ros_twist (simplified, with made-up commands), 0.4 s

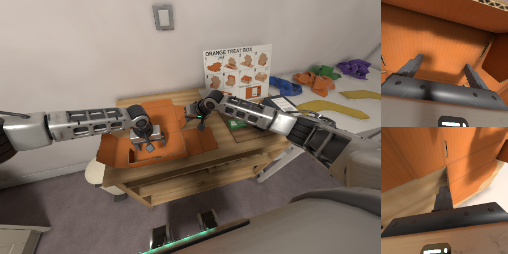R 541 -118 53, 43 40 -81, -6 91 41, 0. L 457 70 15, 9 0 -100, 4 100 0, 100. Base. Head -15 50. Camera 112 -20 516, 62 -17 -76, -26 -97 0

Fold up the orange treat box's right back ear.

right_twist: {linear: {x: 0.010, y: 0.121, z: -0.007}, angular: {x: -0.21, y: 0.00, z: -0.05}}
right_gripper: {position: 0.000}
left_twist: {linear: {x: 0.000, y: 0.000, z: 0.000}, angular: {x: 0.00, y: 0.00, z: 0.00}}
left_gripper: {position: 0.100}
cmd_vel: {linear: {x: 0.000, y: 0.000}, angular: {z: 0.000}}
head: {pan: 0.00, tilt: 0.00}
